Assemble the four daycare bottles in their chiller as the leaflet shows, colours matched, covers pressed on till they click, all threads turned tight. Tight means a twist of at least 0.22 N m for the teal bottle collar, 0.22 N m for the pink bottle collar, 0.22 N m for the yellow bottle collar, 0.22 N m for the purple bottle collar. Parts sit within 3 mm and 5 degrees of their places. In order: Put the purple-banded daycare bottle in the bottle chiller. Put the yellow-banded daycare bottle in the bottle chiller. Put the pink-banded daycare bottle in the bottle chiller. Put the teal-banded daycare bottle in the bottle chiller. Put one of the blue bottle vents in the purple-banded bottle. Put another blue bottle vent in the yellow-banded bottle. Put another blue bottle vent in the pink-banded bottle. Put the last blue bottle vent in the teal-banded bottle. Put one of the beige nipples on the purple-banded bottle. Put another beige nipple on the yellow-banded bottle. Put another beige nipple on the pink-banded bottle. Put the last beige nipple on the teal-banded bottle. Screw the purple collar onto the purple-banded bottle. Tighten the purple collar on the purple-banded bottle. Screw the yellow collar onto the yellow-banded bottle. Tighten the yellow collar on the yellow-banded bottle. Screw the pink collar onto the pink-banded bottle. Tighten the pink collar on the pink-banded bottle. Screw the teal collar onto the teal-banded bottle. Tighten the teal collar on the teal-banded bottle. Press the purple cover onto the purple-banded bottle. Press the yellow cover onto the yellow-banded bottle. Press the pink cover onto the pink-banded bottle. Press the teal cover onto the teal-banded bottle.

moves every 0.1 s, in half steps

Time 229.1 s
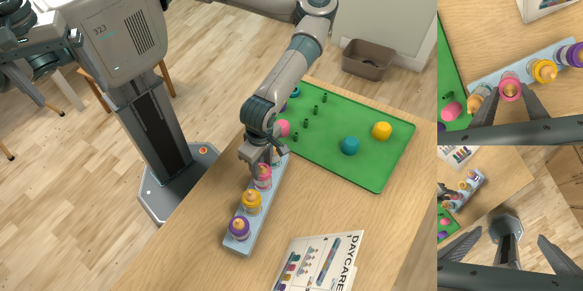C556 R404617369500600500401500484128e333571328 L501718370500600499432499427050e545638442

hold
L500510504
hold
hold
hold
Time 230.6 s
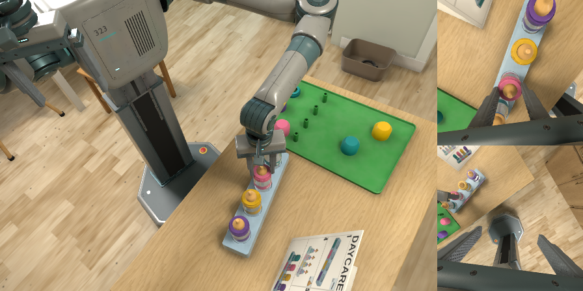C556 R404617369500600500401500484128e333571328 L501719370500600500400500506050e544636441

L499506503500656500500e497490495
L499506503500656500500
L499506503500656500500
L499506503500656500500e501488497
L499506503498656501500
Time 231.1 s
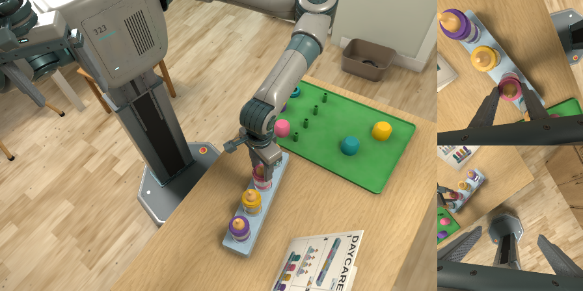C556 R404618369500600500401500484128e333571328 L501719370500600500455500589050e544633440

L499506503500658500500
L499506503500658500500e498492496
L499506503500658500500
L499506503500656500500
L499506503500656500500
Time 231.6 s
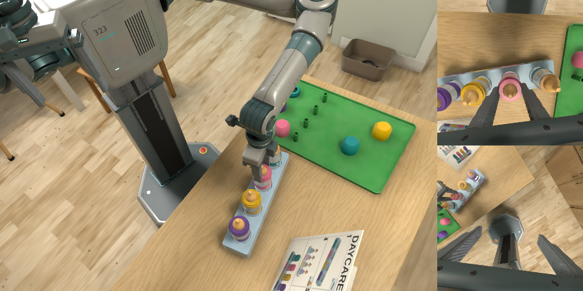C556 R404617369500600500401500484128e333571328 L501719370501600500555500584050e544631440

L499506503500656500500e497496495
L499506503501656502500
L499506503501656502500
L499506503500650500500e498496496
L497502504500610500500
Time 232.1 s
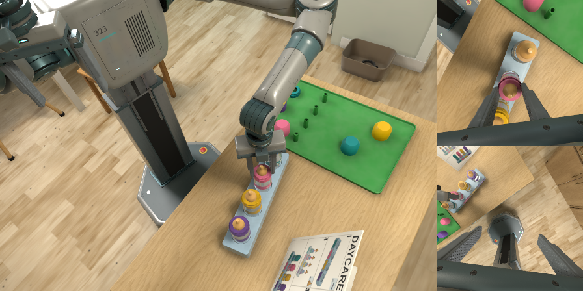C556 R404617369500600500401500484128e333571328 L501719370500600500600500496050e544630439

L497498504500566500512
L499496503
hold
hold
L499496503500492500500
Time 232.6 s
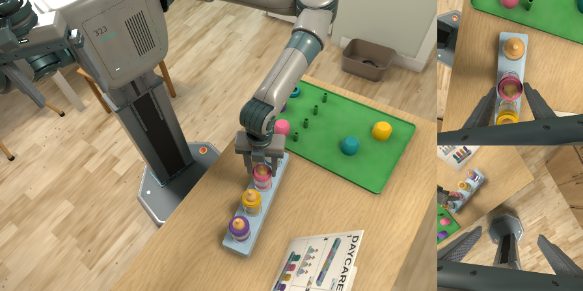C556 R404618368500600500401500484128e333571328 L501719370500600500597500477062e544629439

L499496503500454500500
L499498503500408500500e500504500
L499498503500372500500
L499498503500354500500
L499498503500348500500e501506502
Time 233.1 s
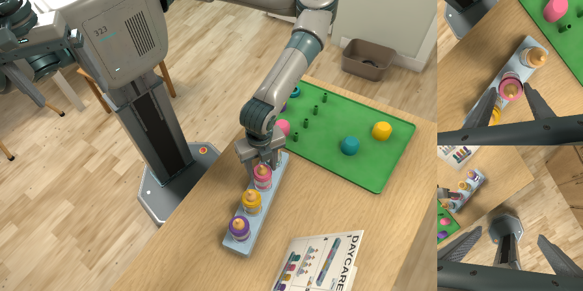C556 R404617368500600500401500484128e333571328 L500719370500600500590500543062e544629439

L499500503500346500500
L499500503499344498500
L499498503499344498500
L499498503499344498500e502508504
L501498502500344500500
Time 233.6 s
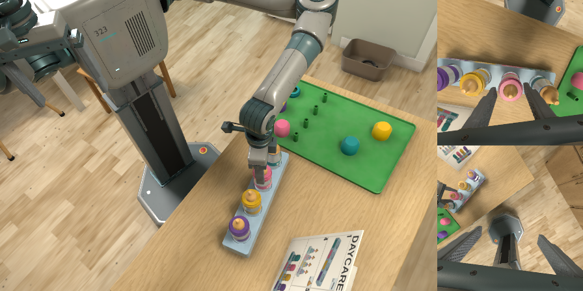C556 R404617369500600500401500484128e333571328 L500719370500600500508500600062e544631440

L501498502500346500500
L501498502500346500500
L499498503500346500500e502510504
L499500503500344500500
L500500504500344500500
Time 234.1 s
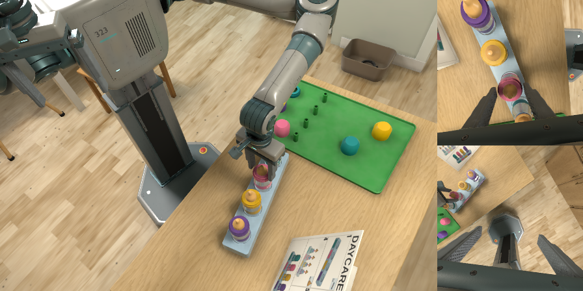C556 R404618369500600500401500484128e333572328 L501719370500600500418500557062e544633440

L500498504500344500500
L500498504500346500500e499514503
L499498503500346500500
L499498503500346500500
L499500503500344500500e497516499
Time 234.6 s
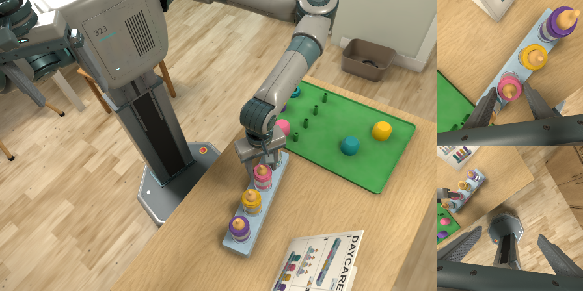C556 R404617369500600500401500484128e333571328 L501719370500600500409500458062e544636441

L499500503500344500500
L500498500499352498500
L499498503499392498500
L499498503500438500500
L499498503498474501500
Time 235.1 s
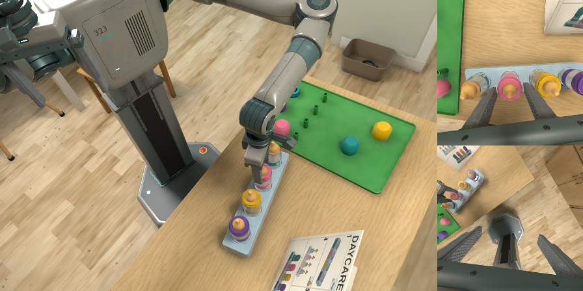C556 R404618369500600500401500484128e333571328 L501719370500600500465500406062e544639441

hold
hold
hold
L499498503500500500460
L499498503500500500460
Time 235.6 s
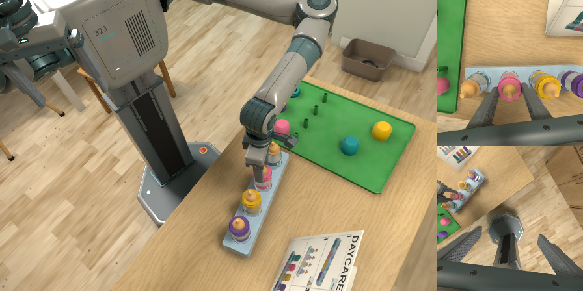C556 R404618369500600500401500484128e333571328 L501719370500600500467500405050e544639442

L499498503500500500460
L499498503500500500490
L499500503500500500490
L499504503500500500490e496498493
L499508503500508500500
L499508503500548500500
L499508503500592500500
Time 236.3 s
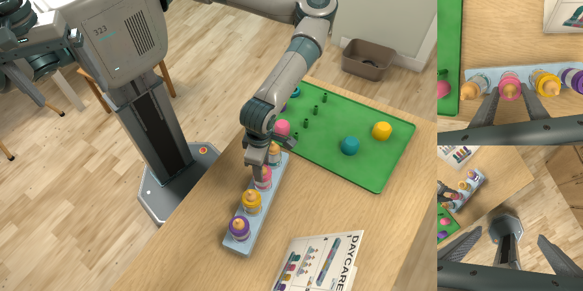C556 R404617369500600500401500484128e333571328 L501719370500600500457500410050e544638442

L499508503500630500500e497494495
L499508503500648500500e499486494
L499508503500654500500
L499508503500656500500
L499508503500656500500
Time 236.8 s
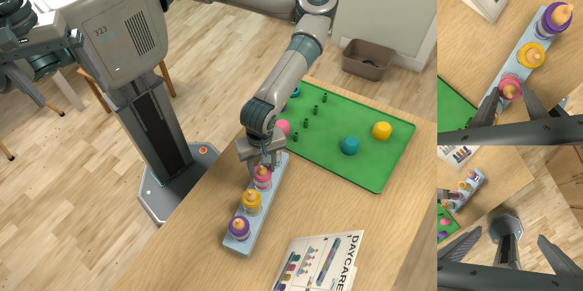C556 R404618369500600500401500484128e333571328 L501719370500600500401500485050e544635441

L499508503500656500500e496494493
L499508503500656500500e497492495
L499508503500656500500e495492491
L499508503500656500500e497494495
L499508503500656500500e497494495
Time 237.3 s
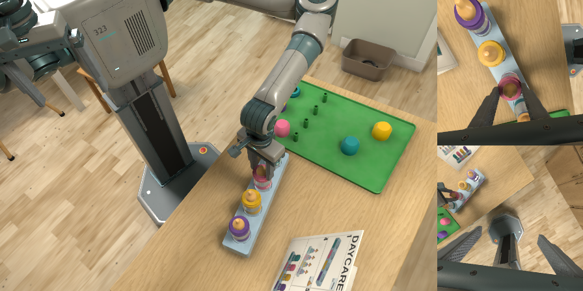C556 R404618369500600500401500484128e333571328 L501719370500600500437500578050e544633440

L497508504500658500500e496496493
L497508504500658500500e496496493
L497508504498658501500e497496495
L497508504498656501500e497496495
L497508504500656500500e497496495
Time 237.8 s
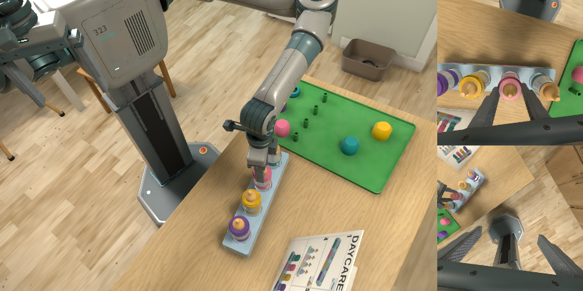C556 R404618369500600500401500484128e333571328 L501719370500600500536500593050e544631440

L497508504500656500500e497496495
L497508504500656500500e497496495
L497508504501650502500e498498496
L497504504501610502500
L497500504501566502512
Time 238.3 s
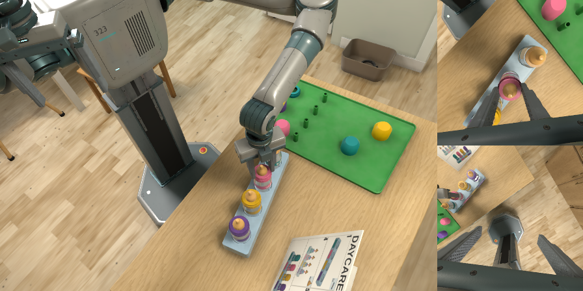C556 R404617369500600500401500484128e333571328 L501720370500600500597500526050e544629439

L497498504
hold
hold
L499496503500492500500
L499498503500454500500
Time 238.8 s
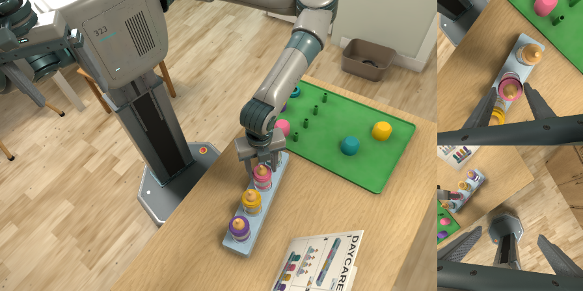C556 R404617369500600500401500484128e333571328 L500720370500600500598500521062e544629439

L501498502500408500500
L501500502499372498500e501506502
L501498502499354498500
L499500503499348498500
L499498503500346500500e501508502
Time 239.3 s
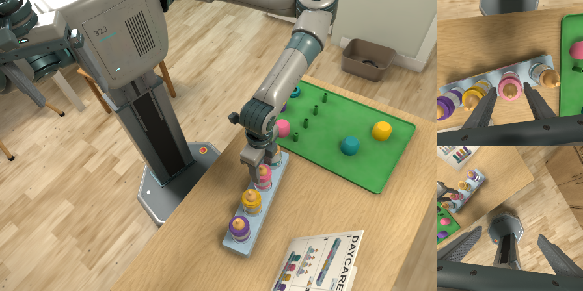C556 R404617369500600500401500484128e333571328 L501719370500600500548500588062e544630440

L499500503498344501500
L499498503498344501500
L499498503500344500500
L499498503500346500500e497514499
L499498503500346500500
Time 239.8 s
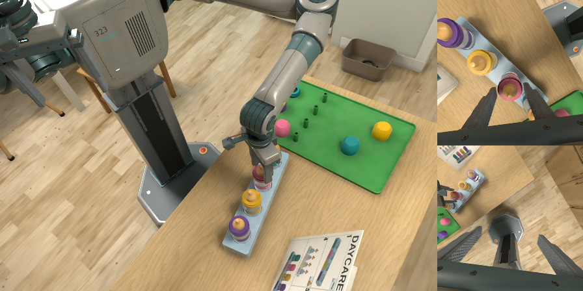C556 R404617369500600500401500484128e333571328 L501719370500600500448500585062e544632440

L499498503500346500500e499506498
L499500503500344500500
L499500503500344500500
L501496502500344500500
L500498504500346500500e498516501
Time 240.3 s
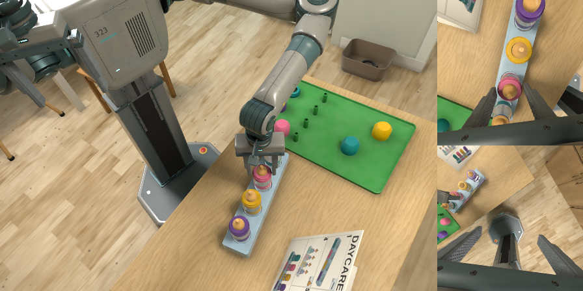C556 R404617368500600500401500484128e333572328 L500720370500600500400500498062e544634441

L500498504500346500500
L499498503498346501500e498514501
L499500503500344500500
L501500502500352500500e497514499
L501498502500390500500
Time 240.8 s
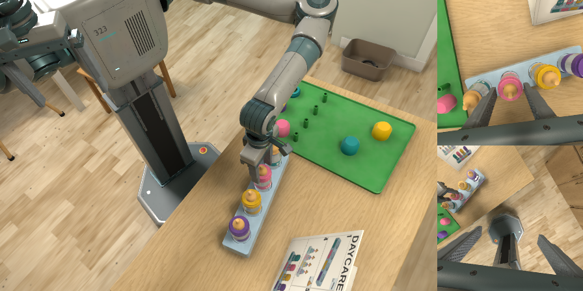C556 R404617369500600500401500484128e333571328 L501720370500600500450500413062e544637441

hold
hold
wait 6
L500500504
hold
hold
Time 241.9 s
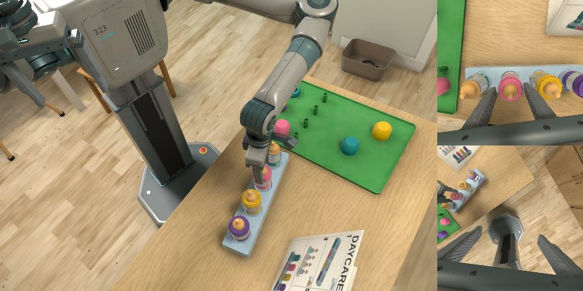C556 R404618369500600500401500484128e333571328 L501720370500600500467500406062e544638442

L499498503500500500460
L499498503500500500460
L499498503500500500490
L499498503500500500490
L499500503500508500490
L499504503500524500500
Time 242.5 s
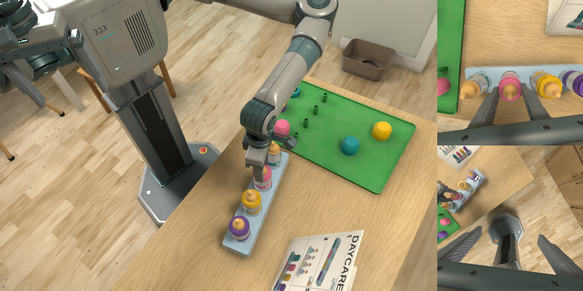C556 R404618369500600500401500484128e333571328 L501720370500600500465500406050e544638442

L499508503500556500500
L499508503498594501500e501494497
L501510502498626501500e500490496
L501510502500644500500
L501510502500652500500
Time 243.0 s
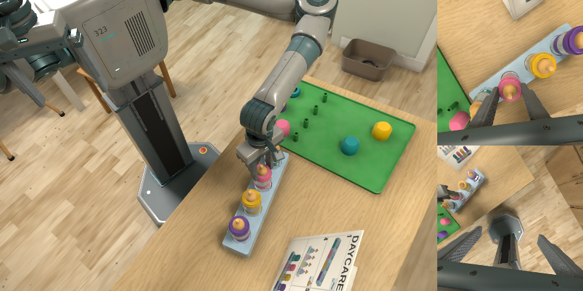C556 R404617369500600500401500484128e333571328 L501720370500600500414500450050e544636441

L499512503500656500500
L500512504500656500500e498494496
L500512504500656500500e498492496
L500514504500656500500e497494495
L500514504500656500500e497496495
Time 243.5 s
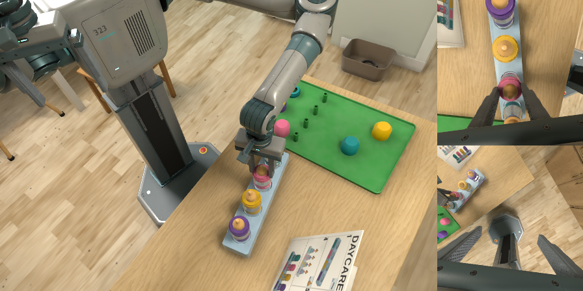C556 R404618369500600500401500484128e333571328 L501720370500600500413500549050e544633441

L500514504500656500500e497498495
L500516504500656500500e497498495
L500516504500658500500e496496493
L500518504500658500500
L502518504502656499500
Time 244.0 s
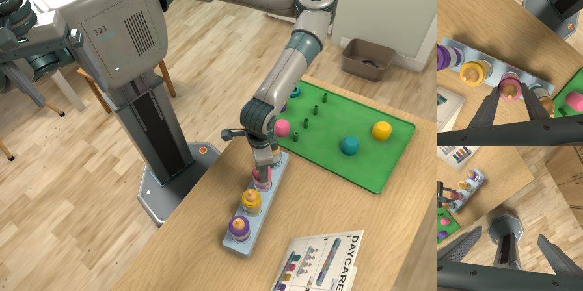C556 R404617369500600500401500484128e333571328 L501720370500600500500500600050e544631440

L502518504500656500500
L500520504500656500500e497500495
L500520504500656500500
L500520504500656500500
L500520504500656500500
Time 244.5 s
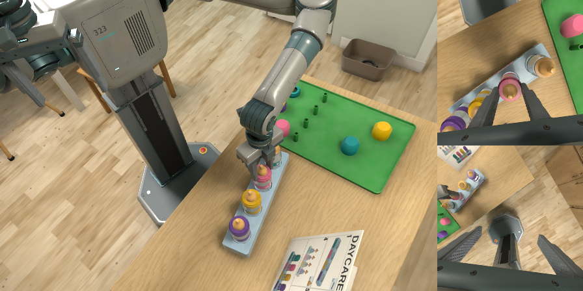C556 R404617369500600500401500484128e333571328 L501720370500600500586500551050e544629439

L499524503500640500500e498504496
L500530504500612500500
L500534504500584500500
L500536504500566500500
L502538504502560499500
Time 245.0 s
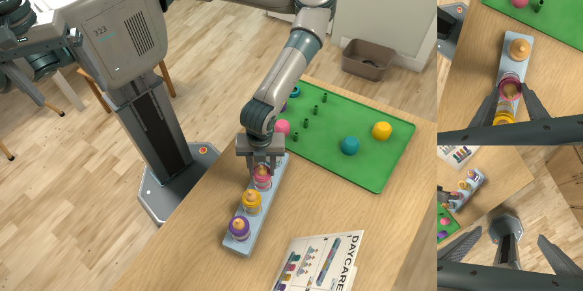C556 R404617369500600500401500484128e333572328 L501720370500600499599500485050e544628439

L502538504502558499500
L500538504502548499500
L499538507500532500500
L498538505500518500500
hold
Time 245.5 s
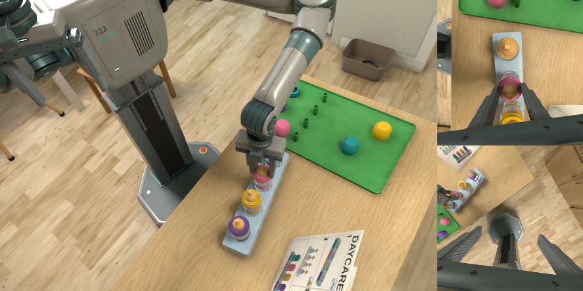C556 R404617369500600500401500484128e333572328 L501720370500600499593500463050e544628439

hold
hold
L498528505
L498518505
L498508505
L500500504
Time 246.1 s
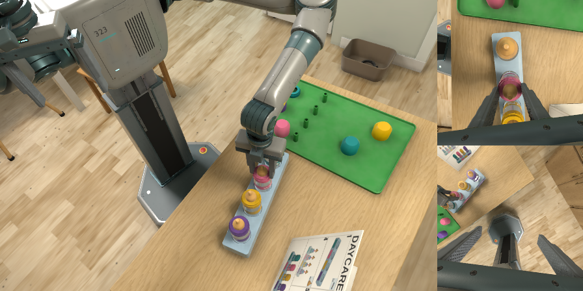C556 R404618368500600500401500484128e333572328 L501720370500600499592500461050e544628439

L500498504
L498498505500502500512
hold
hold
hold
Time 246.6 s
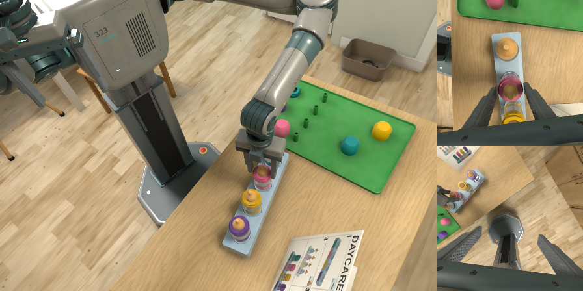C556 R404617369500600500401500484128e333572328 L501720370500600500592500460062e544628439

L501494502
L501476502500496500500e498482496
L501454502500492500500
L503432510500478500500
L506424520500466500500
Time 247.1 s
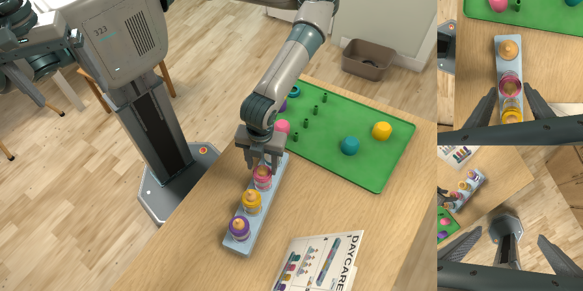C556 R404617368500600500401500484128e333571328 L501714370500600500594500466062e544624440

L512432541500454500500
L519446558500450500500
L525468573500448500500
L529484580500448500500e530484570
L530502583500446500500
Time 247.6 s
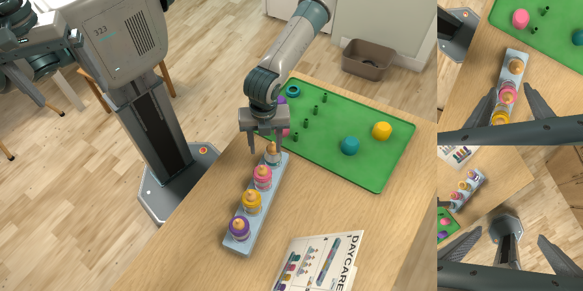C556 R404617369500600500401500484128e333571328 L505705382500600499600500499062e549618450

L531512585500448500500
L530520583501448502500
L530522583501448502500
L530524583503448501500
L530524583502448499500
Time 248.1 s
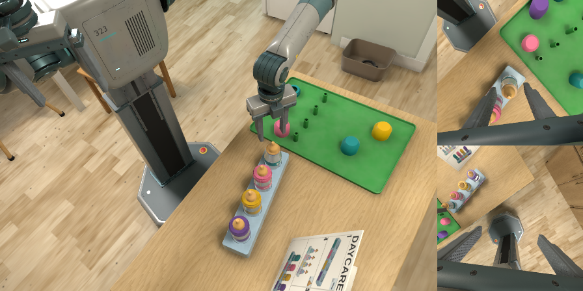C556 R404617369500600500401500484128e333571328 L511709398500600499594500535062e555619466

L530524583502448499500
L529524584500448500500
L528522583500446500500e513514586
L529522582500446500500e509510581
L529522582500448500500e506514585
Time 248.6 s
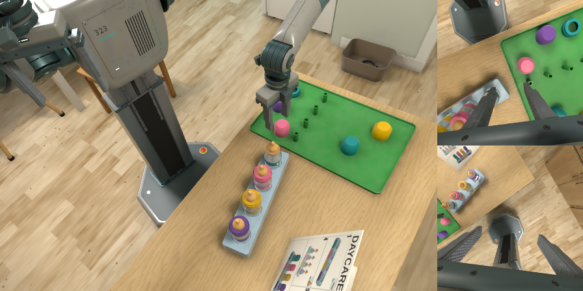C556 R404617369500600500401500484128e333571328 L517714413500600499575500566062e557622483

L530524583500448500494e503518587
L529524584500448500500e501518592
L529522582500448500500
L529522582500448500500
L529524582502448499500
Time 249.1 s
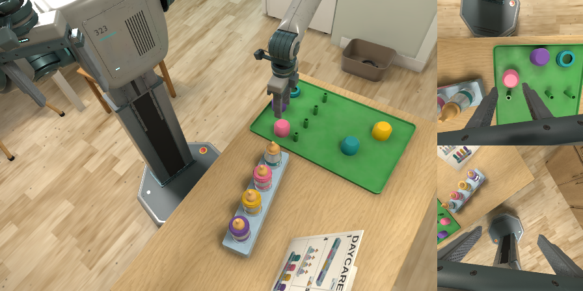C556 R404617369500600500401500484128e333571328 L523719429500600499548501588056e558626502

L528524583502448499500
L528524583502448499500
L528524583500448500500
L529524582500446500500
L529524582500446500500
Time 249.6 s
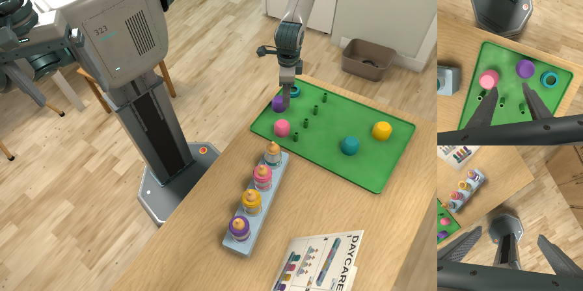C556 R404617369500600500401500484128e333571328 L529724445500600500514500599056e554629520

L529524582500446500500
L529524580500448500500
L528526583500450500500
L534532595502462499500
L538538607502476499500
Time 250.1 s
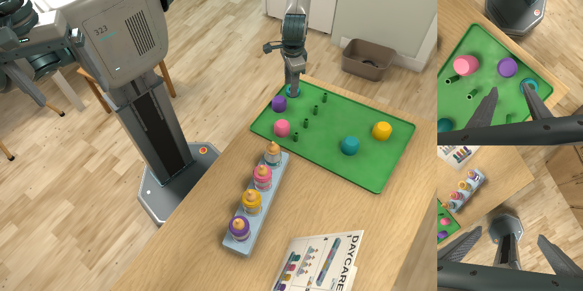C556 R404617369500600500401500484128e333571328 L535729462500600500482500598056e548630538

L536540603
L530538586
L518526556
hold
hold
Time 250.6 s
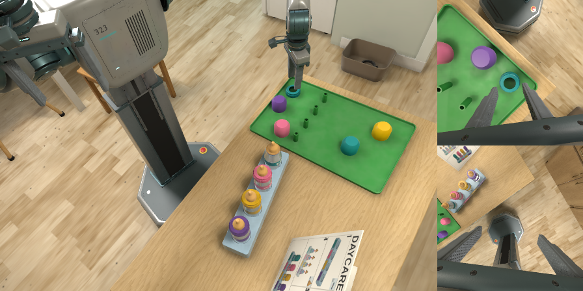C556 R404617369500600500401500484128e333571328 L540735475500600500479500598056e541630551

hold
hold
L496498502
hold
hold
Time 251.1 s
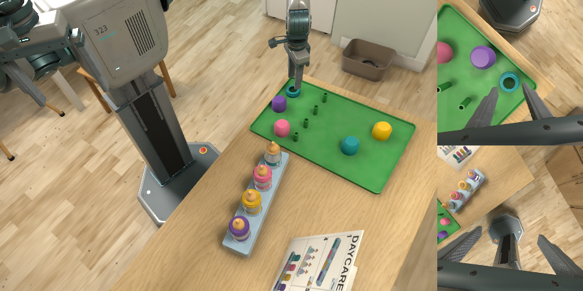C556 R404617369500600500401500484128e333571328 L540736475500600500479500598056e540630551

L497498499
L496498497
hold
hold
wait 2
L496514500
